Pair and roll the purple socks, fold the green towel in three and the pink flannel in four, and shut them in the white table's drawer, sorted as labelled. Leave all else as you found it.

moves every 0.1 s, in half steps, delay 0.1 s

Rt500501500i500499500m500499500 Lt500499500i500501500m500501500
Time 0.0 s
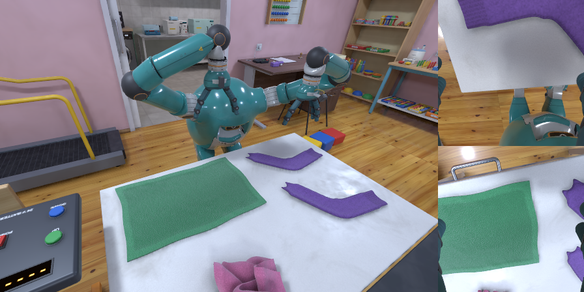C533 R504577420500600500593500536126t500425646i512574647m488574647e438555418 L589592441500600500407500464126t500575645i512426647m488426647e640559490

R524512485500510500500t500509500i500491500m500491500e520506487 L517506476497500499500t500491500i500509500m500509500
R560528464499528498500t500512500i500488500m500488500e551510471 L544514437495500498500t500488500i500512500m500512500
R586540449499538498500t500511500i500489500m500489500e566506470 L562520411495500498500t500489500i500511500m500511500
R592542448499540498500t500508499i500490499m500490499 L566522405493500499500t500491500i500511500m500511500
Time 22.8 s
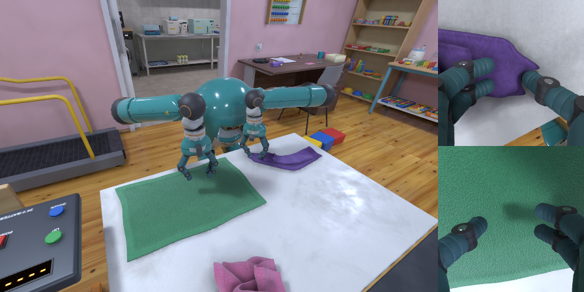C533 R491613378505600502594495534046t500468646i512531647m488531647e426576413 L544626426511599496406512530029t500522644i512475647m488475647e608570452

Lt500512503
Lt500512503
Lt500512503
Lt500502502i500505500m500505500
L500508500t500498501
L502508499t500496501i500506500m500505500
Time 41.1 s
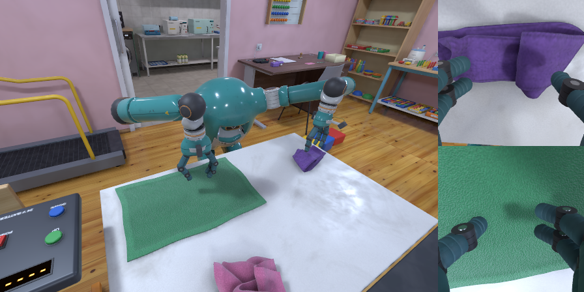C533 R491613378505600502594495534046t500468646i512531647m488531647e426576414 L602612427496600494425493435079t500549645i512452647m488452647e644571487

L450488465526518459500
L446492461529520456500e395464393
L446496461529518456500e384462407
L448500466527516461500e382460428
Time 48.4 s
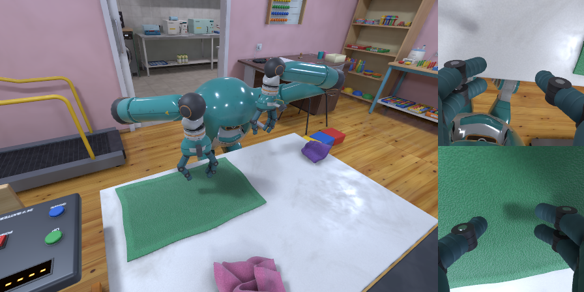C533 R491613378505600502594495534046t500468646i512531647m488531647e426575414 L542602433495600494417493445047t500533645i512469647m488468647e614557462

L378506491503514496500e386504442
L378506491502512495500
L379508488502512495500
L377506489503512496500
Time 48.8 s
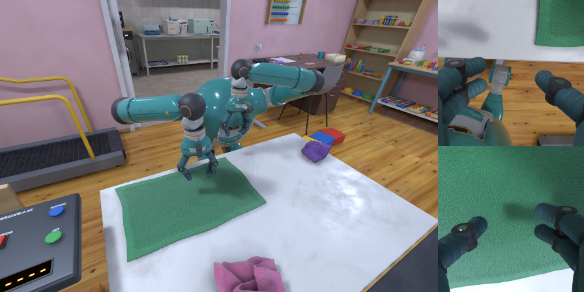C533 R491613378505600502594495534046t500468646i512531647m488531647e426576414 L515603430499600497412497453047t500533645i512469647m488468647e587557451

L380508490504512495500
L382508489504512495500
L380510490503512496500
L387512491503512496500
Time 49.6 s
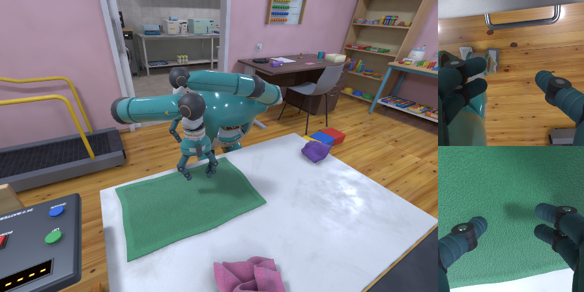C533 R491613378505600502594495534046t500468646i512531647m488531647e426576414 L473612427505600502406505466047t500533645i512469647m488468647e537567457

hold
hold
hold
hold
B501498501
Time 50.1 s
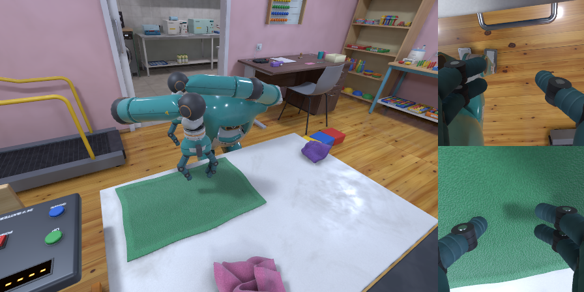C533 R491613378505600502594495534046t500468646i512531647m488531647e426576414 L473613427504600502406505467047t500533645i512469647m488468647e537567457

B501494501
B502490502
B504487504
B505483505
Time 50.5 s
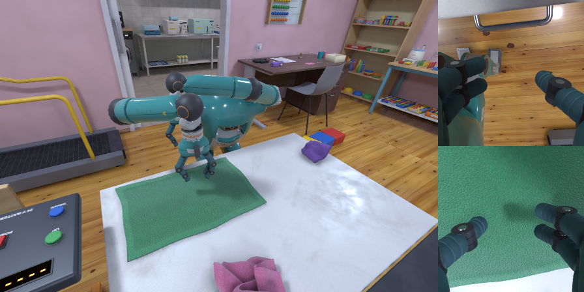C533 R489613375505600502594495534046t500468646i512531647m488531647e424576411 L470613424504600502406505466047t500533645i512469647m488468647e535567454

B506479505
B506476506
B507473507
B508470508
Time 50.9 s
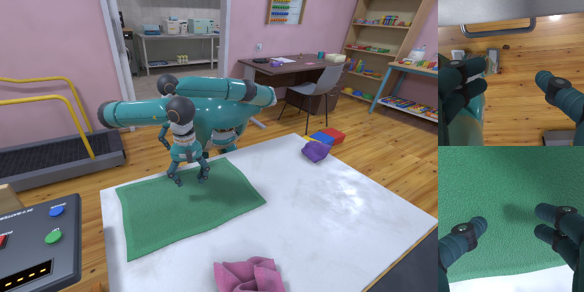C533 R484613370505600502593495536046t500468646i512531647m488531647e419576405 L465613418504600502407505464047t500533645i512469647m488468647e529567450

B509468509
B509467509
B510465509
B510463509
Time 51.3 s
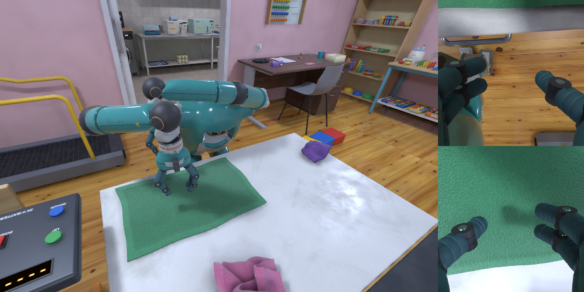C533 R475613359505600502592495538046t500468646i512531647m488531647e408576391 L455613407504600502408504462047t500533645i512469647m488468647e517567440

B510462510
B510463510
B511463510
B511463510
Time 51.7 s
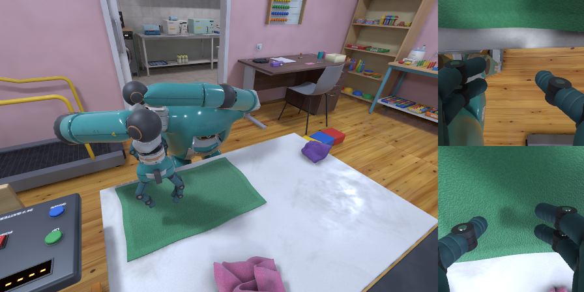C533 R467613347505600502591495541046t500468646i512531647m488531647e399576378 L445613395504600502409504459047t500533645i512469647m488468647e506567430

B510464510
B509465509
B509467508
B508469508
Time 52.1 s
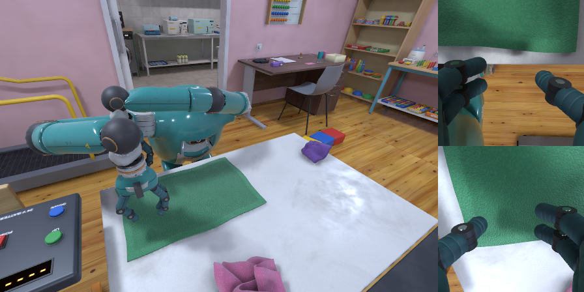C533 R459613337505600502590495544046t500468646i512531647m488531647e390576365 L435613383504600502410505456047t500533645i512469647m488468647e496567420

B508471508
B507474507
B506477506
B505480505
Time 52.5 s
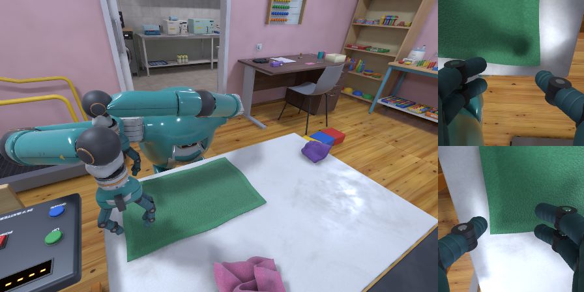C533 R453613328505600502589495546046t500468646i512531647m488531647e384576355 L429613374504600502411505454047t500533645i512469647m488468647e489567413

B505484504
B504488503
B502491503
hold
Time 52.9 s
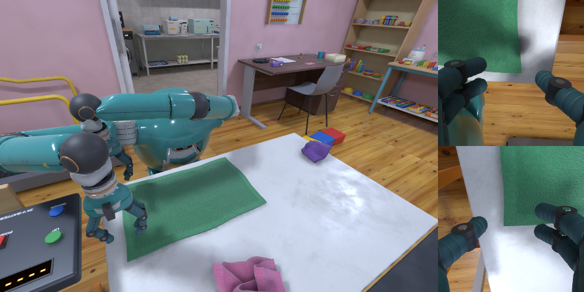C533 R451613324505600502588495547046t500468646i512531647m488531647e381576351 L426613370504600502412505453047t500533645i512469647m488468647e486567409

hold
hold
hold
hold
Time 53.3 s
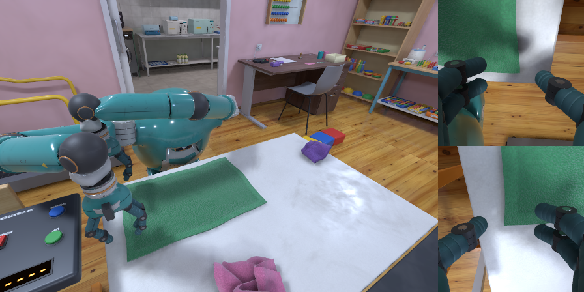C533 R451613324505600502588495547046t500468646i512531647m488531647e381576350 L426613370504600502412505453047t500533645i512469647m488468647e485567409

R502524499t500504500i500496500m500497500 L502524499t500497500i500504500m500503500
R505546497t500505500i500495500m500495500 L505546497t500495500i500505500m500505500
R507554496t500505500i500495500 L506556495i500505500m500505500
R506550499t500505500i500495500m500495500 L504552495t500495500i500505500m500505500
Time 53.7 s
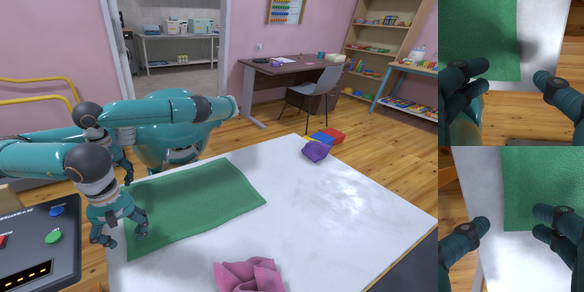C533 R452621324505600502588495547038t500472646i512527647m488527647e381578349 L426621369504600502412505453039t500529645i512473647m488472647e488571406

R504538498t500505500i500495500m500495500 L501540497t500495500i500505500m500505500
R502524499t500505500i500495500m500495500 L500524500t500495500i500505500m500505500
R501512502t500505500i500495500m500495500 L501510502t500495500i500505500m500505500
R503508501t500505500i500495500m500495500 L503508501t500495500i500505500m500505500
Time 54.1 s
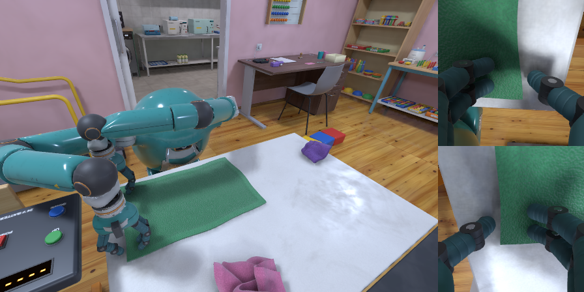C533 R452626324505600502588495547030t500476646i512523647m488523647e380580349 L427626369504600502412505453030t500524645i512477647m488476646e489573405

R503508501t500505500i500495500m500495500 L503508501t500495500i500505500m500505500
R504508503t500505500i500495500m500495500 L504508503t500495500i500505500m500505500
R504508503t500505500i500495500m500495500 L503508501t500495500i500505500m500505500
R503508501t500505500i500495500m500495500 L503508501t500495500i500505500m500504500
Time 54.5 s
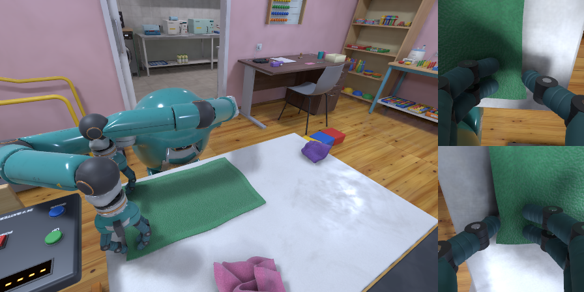C533 R453626324505600502588495547019t500482646i512518647m488518647e381580349 L428626370504600502412505453019t500518645i512482646m488481646e490573404

R503508501t500505500i500495500m500495500 L503508501t500495500m500504500
R503508501t500505500i500495500m500495500 L503508501t500495500i500504500m500504500
R503508501t500505500i500495500m500495500 L503508501t500495500i500504500m500504500
R503508501t500505500i500495500m500495500 L503508501t500495500i500504500m500504500
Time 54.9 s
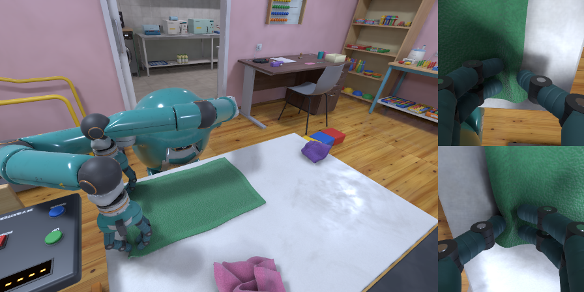C533 R454626325505600502588494547008t500488646i512513646m488513646e381580349 L429626370504600502412505453010t500513645i512486646m488485646e492572404

R503508501t500505500i500495500m500495500 L504508503t500495500i500504501m500504501
R503508501t500505500i500496500m500495500 L503508501t500495500i500504501
Rt500506499i500495500m500495500 Lt500495500i500504501m500504501
R500506500t500507499i500495500m500495500 L500504500t500495499i500504500m500504500
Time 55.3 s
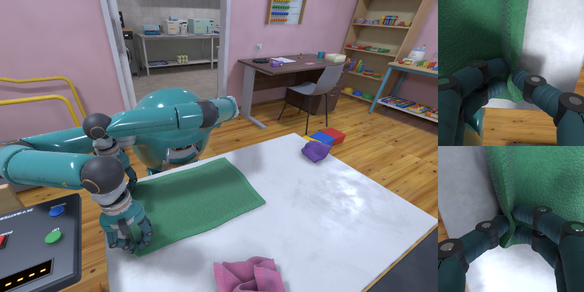C533 R455626325505600502588494547002t500490646i512510647m488509647e382580348 L430626371504600502412505453003t500509646i512489646m488489646e493572404

R506486503t500502499i500495500m500494500 L509486504t500494499i500501500m500505500
R516462510t500506497i500497498m500496498 L518462509t500498499i500499500m500506500
R534446518499500503500t500515493i500490495m500490495e533476494 L532446517
R549442524t500522489i500486493m500485493e547472491 L547442525498500501500i500501499m500507499
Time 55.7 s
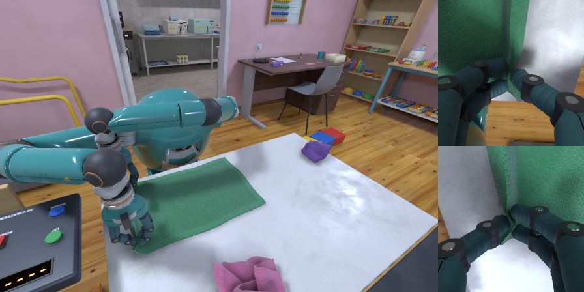C533 R459619327504600502588495547000t500492646i512508647m488507647e386577347 L433619373504600502412505453001t500509647i512488647m488491648e498568404

R561452531t500523488i500484493m500484492e560474489 L561452531m500508499
R569464536499500503500e567476490 L570462536499500503500m500503499
R574478538e570482491 L575478540t500489495i500507497m500508496
R578488541499498503500t500521489e573484493 L578490541501500502500t500482491i500512495m500513493
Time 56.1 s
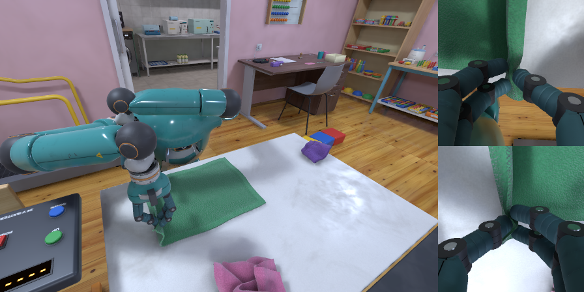C533 R474611335502600501588497547000t500493646i512507646m488507647e400572345 L448611380502600501412502453001t500509647i512489646m488493648e516561405

R578504541e574490495 L578506541499500503500t500478488i500515493m500517491
R577520539498500501500 L574520538i500514494
R568536535 L565534534
R556546530498500501500 L556544530501500502500
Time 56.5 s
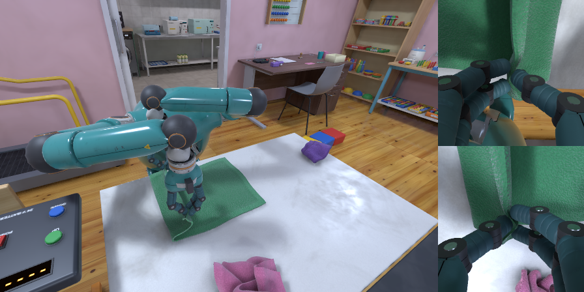C533 R490615344501600501588499547000t500493646i512507646m488507647e416571344 L464615389501600500412501453000t500508646i512491646m488493647e535563408

R540552520 L541552522
R527550513500500500500 L525550514e531516504
R512532505 L512532505e514508502
hold
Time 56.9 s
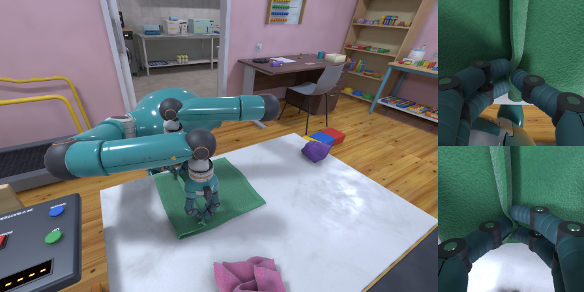C533 R496624347500600500588500547000t500493646i512507646m488507647e421575344 L470624392500600500412500453000t500508646i512491646m488493647e543567409

hold
hold
R513502507t500517490i500488494m500488494 L513500507t500483491i500510496m500514493
R528500515t500502496i500501498m500501498 L528498515t500498496i500498499m500500497
R535498516t500484499i500516500m500516500 L534498518t500515500i500485501m500484499
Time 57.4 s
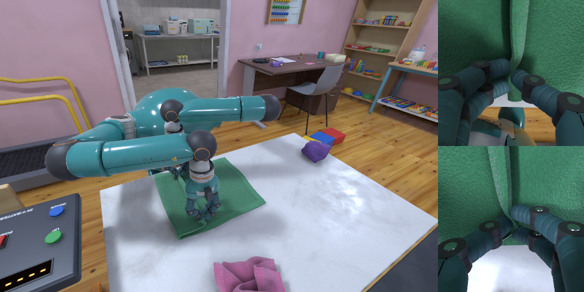C533 R498624348501600500588500547000t500493646i512507646m488507647e424575344 L472624393500600500412500453000t500508646i512491646m488493647e546567410

R533496516t500478500i500521501m500521501 L533498516t500521500i500481501m500479500
R532494517t500476501i500522501m500521501e532488510 L533494516t500523501i500481501m500478500
R534488518t500487500i500511500m500512500 L534488518t500512500i500490500m500488500
R540478520t500496500i500504500m500504500 L540478520t500504500i500496500m500496500
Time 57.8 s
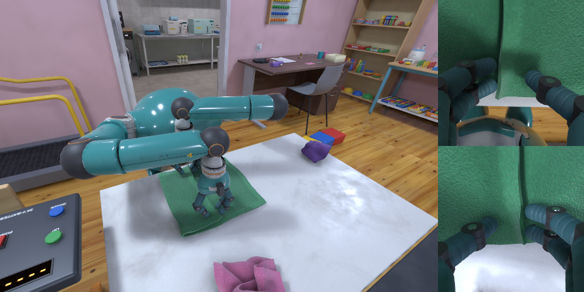C533 R505623352500600500588500547038t500472645i512527647m488527647e432573346 L480623397500600500412500453038t500529646i512473647m488473647e554567414

R547470525501500502500 L546470523500500500500
R562472533499500503500 L563474535498500501500t500499500
R578482543497500504500 L581482543499500503500e579500569
R594492550497500504500 L596492549498500505500e589510589
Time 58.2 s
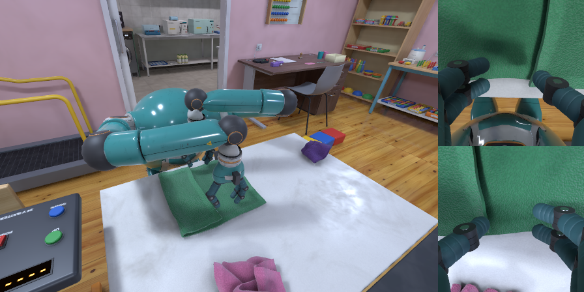C533 R517618358499600500588501547042t500470645i512529647m488529647e447571353 L492618404499600499412499453041t500530645i512471646m488471647e567566426

R599500552497500504500 L599502552e590520600
R587512545497500504500 L587514545499500503500
R566522536 L568520535
R536516517 L537516519500500500500
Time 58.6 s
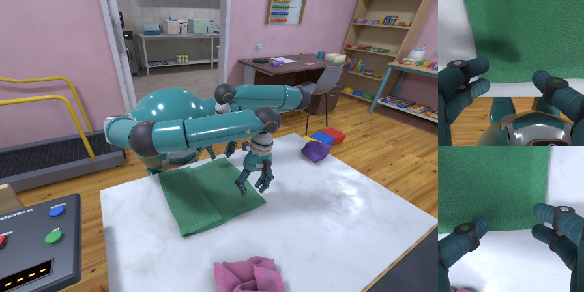C533 R537619369495600498588505547041t500470645i512529647m488529647e467572366 L512619415496600498412495453041t500530645i512471646m488471647e584572446

R512506505
hold
hold
R497520499t500504500i500496500m500495500 L500518500t500496500i500504500m500504500
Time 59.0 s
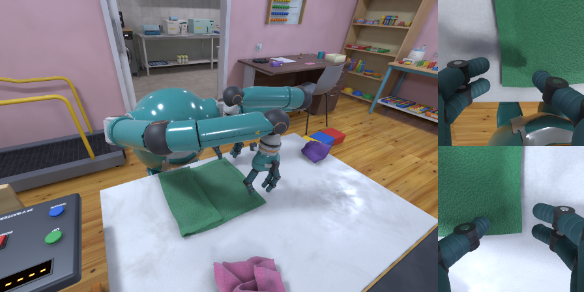C533 R540620370496600498588505547041t500470645i512529647m488529647e468573367 L515620416496600498412495453041t500530645i512471646m488471647e585572447

R497536499t500505500i500495500m500494500 L497536499t500495500i500505500m500505500
R499534498t500505500i500495500e498510492 L497536499t500495500m500505500
R500522500t500505500i500495500m500494500 L500522500t500495500i500505500m500505500
R497510499t500505500i500495500m500494500 L498510501t500495500i500505500m500505500
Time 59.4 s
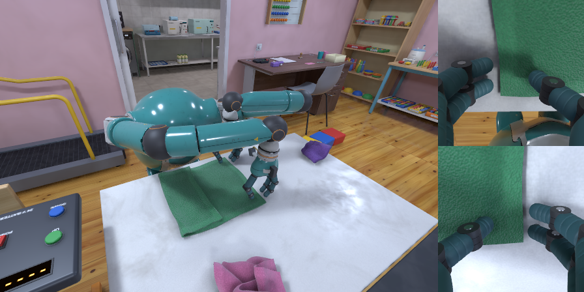C533 R539626370496600498588505547032t500475645i512524647m488523647e467575365 L514626416496600498412495453032t500525645i512476646m488476646e585575446

R495506498t500505500i500495500m500495500 L495508498t500495500i500505500
R494506497t500505500i500495500m500494500 Lt500495500i500505500m500505500
Rt500505500i500495500m500495500 L496508497t500495500i500505500m500505500
R496506497t500504500i500495500m500495500 L496508497i500505500
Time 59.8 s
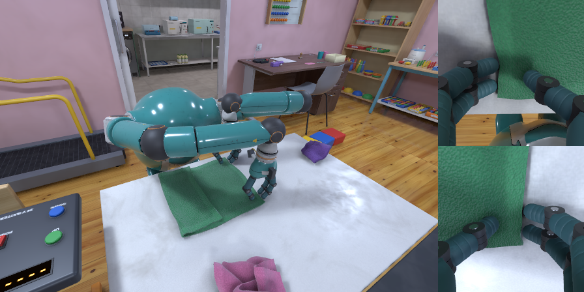C533 R539627370496600498588504547021t500481645i512519647m488517647e466575364 L514626416496600498412495453022t500520645i512481646m488480646e585575445

R496506497t500505500i500495500m500495500 L496508497t500496500i500505500m500504500
R496506497i500495500m500495500 L496508497t500496500i500505500m500504500
R496506497t500504500i500495500m500495500 L496508497t500496500i500505500m500504500
R496506497t500504500i500495500m500495500 L496508497i500505500m500504500
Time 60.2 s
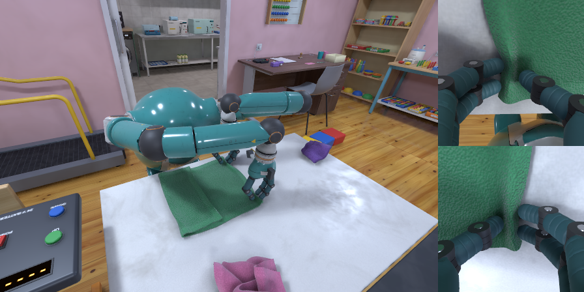C533 R538627370496600498588504547011t500485645i512514647m488512647e466575364 L512626415496600497412495453012t500515645i512486646m488484646e584575444

R496506497t500504501i500495500m500495500 L497508499t500497501m500504501
R496506497t500504501i500495500m500494500 L497508499t500497501i500505500m500504500
R496506497t500504501i500494500m500494500 L497508499t500497501i500505500m500504500
Rt500505500i500494500m500493499 L499508498t500496501i500505500m500505500
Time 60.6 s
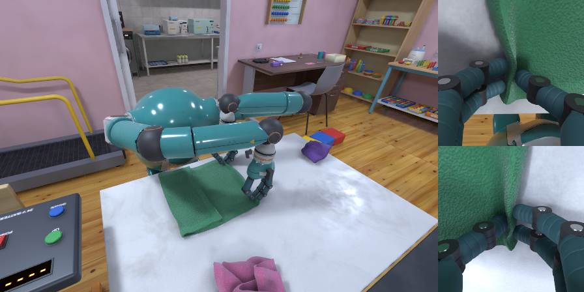C533 R537626369496600498588505547002t500489646i512509647m488508648e465575363 L511626415495600497412495453004t500511645i512491647m488488646e583575443

R499504498t500500499i500493500m500492499 L500504500t500502501i500506500
R491486496t500500499i500492498m500496498 L494486497i500506499m500505500
R481464490t500509496i500492496m500491496 L485466492i500508499m500505500
R469446484t500518492i500488493m500487493 L469448484m500505500e470466473
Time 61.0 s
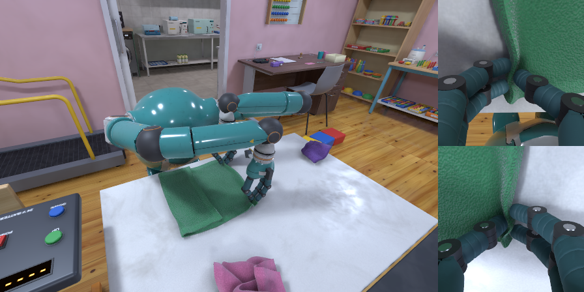C533 R535624368496600498588505547001t500487646i512505648m488505648e463573362 L510624414496600498412495453002t500513646i512494647m488492647e582573441

R457442477t500524489i500485491m500483491e459466483 L458444479i500505499m500506499e457458466
R444448470e445468477 L445448472501500497500m500506499
R435456466501500497500e434474469 L435456466t500491496i500508496m500506497
R429468463t500521489 L426468462502500499500t500483493i500513494m500510495
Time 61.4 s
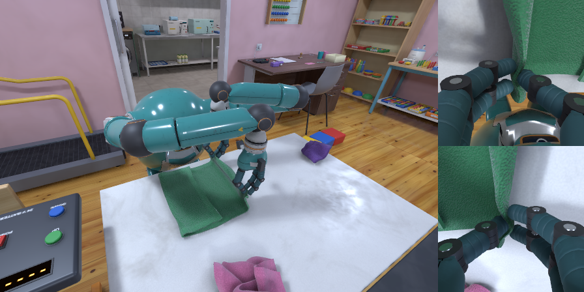C533 R525612363496600498588504547000t500490646i512505647m488505648e451567357 L500612408497600498412496453001t500515646i512497648m488497647e570564431

R425480460502500499500 L423478461502500499500t500478489i500517491m500514492
R424490458502500499500 L423488461
R422498459 L425500460501500497500
R423512461502500499500e421510474 L425512460
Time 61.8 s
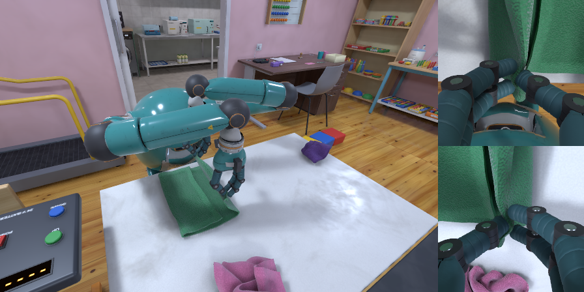C533 R509608354499600499588502547000t500490646i512505647m488505648e434567349 L484608400498600499412498453000t500512646i512498647m488497646e554561418

R428524461502500499500e419510479 L429522463
R438536467e432520481 L438536467500500500500
R449544472500500500500e444526484 L448546473
R464550478e453524488 L463550481500500500500
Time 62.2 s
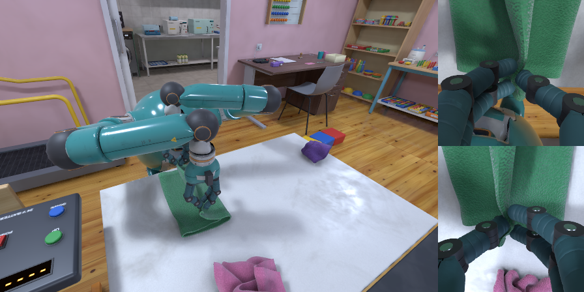C533 R494614346499600500588501547000t500490646i512505647m488505648e419571345 L469615392500600500412500453000t500512645i512498647m488497646e540563409

R476548488502500499500 L476546488
R488530495 L490528494
L499510498
hold
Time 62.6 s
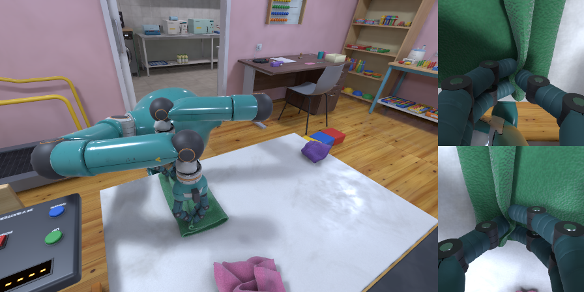C533 R489622344500600500588500547000t500490646i512505647m488505648e415574343 L464622389500600500412500453000t500512645i512498647m488497646e537566407

hold
R486500491i500485492 L485500492t500480490i500516491m500512493
R471498483t500511494i500494496m500493495 L469498484t500490495i500505496m500503497
R463498481t500492499i500511499m500511499 L464498483t500507499i500485499m500485500
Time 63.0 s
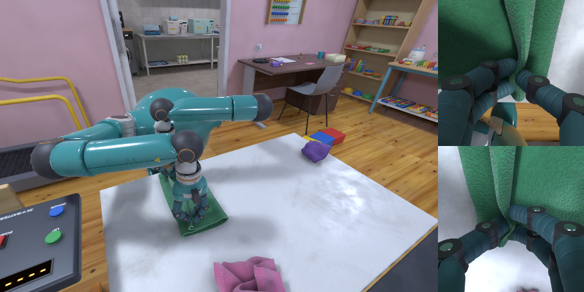C533 R488622343500600500588500547000t500490646i512505647m488505648e414574343 L463622389499600500412500453000t500512645i512498647m488497646e536566407

R464496483t500480500i500523500m500523499 L467496484t500520500i500472500m500476501
R466490482t500477500i500524500m500523500 L466490482t500523501i500472500m500476501
R465480484i500519500m500519500 L467482481i500478500m500480501
R460462496t500493500i500509500m500509500 L482468482t500507500i500490500m500489500
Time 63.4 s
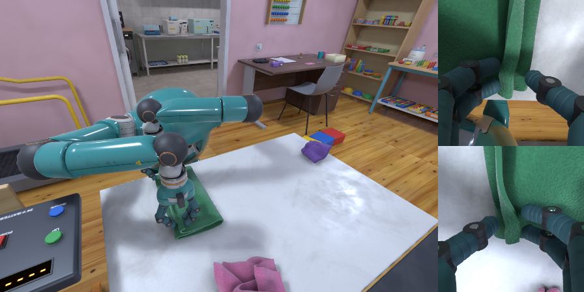C533 R479620338500600501588500547036t500472645i512526647m488525647e404575344 L455621384500600500412500453038t500530646i512473647m488475647e526566404

R456446516i500503500 L507456483i500497500
R452434547e458468519 L548454484
R451436566 L587456484e568482523
R469460548 L607462485498496501500
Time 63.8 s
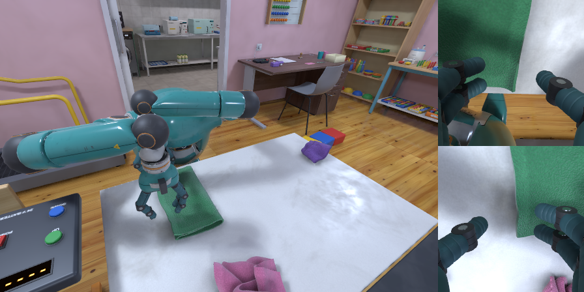C533 R469608344500600500588500547045t500468645i512531647m488531647e395569347 L460612380500600500412500453049t500534645i512467647m488468647e532562408

L605468481496490502500
L591480471497474506500
R502500499500500500500 L572488460492458511500
L555496454489448514500
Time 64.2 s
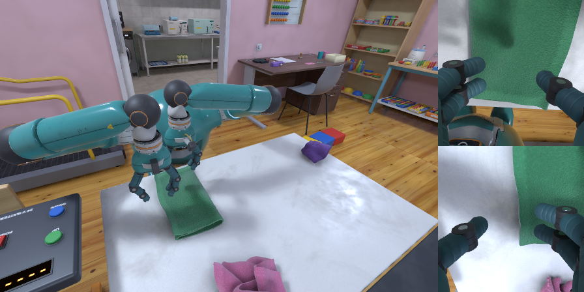C533 R466605348500600500588500547045t500468645i512531647m488531647e394568348 L482606375496600497420495441049t500534645i512467647m488467647e549562414

L547502451490442519500
L545504447491438522500
L545504447494438523500
L545504447495440525500e535512520
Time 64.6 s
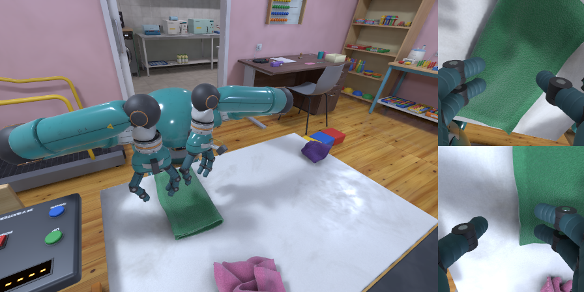C533 R466605348500600500588500547045t500468645i512530647m488531647e394568348 L491606365486598487450482416049t500534645i512467647m488467647e556564418

L545502447496440527500e536514522
L546502449497442529500e533514519
L545504447499442532500
R500502500 L545504447501442533500
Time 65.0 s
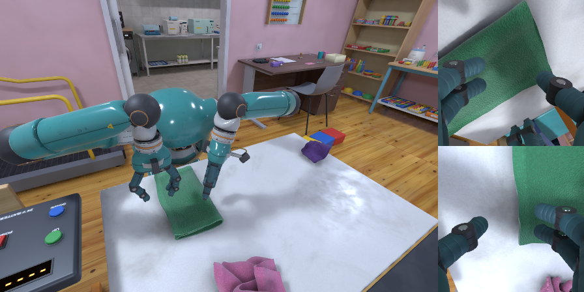C533 R467605349500600500588500547045t500468645i512531647m488531647e394568348 L502606352474593474503473404049t500534645i512467647m488467647e566569423

L546504449504446534500
L545504447505446536500
L545504447506446537500
L545504447507448539500
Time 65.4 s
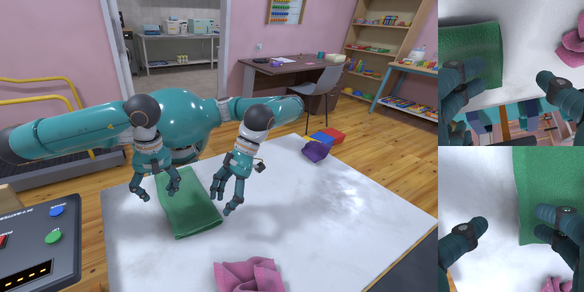C533 R467605349500600500588500547045t500468645i512531647m488531647e395568348 L512607340463586463549484414049t500534645i512467647m488467647e571574425

L543504448510450540500
L543504448510452542500
L545504447511454544500
L546504449514454545500
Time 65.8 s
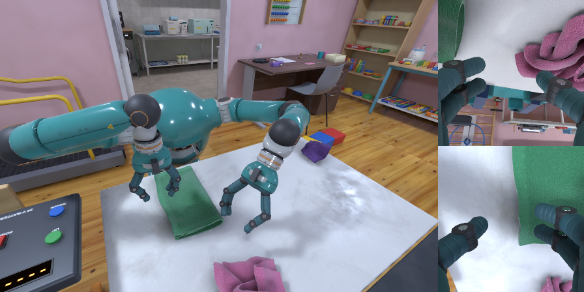C533 R467605349500600500588500547045t500468645i512531647m488531647e395568348 L522608329454575453578510439049t500534645i512467647m488467647e573581425

L545504447515456546500
L545504447516458548500
L543506448517462545500
L540512447513470538500
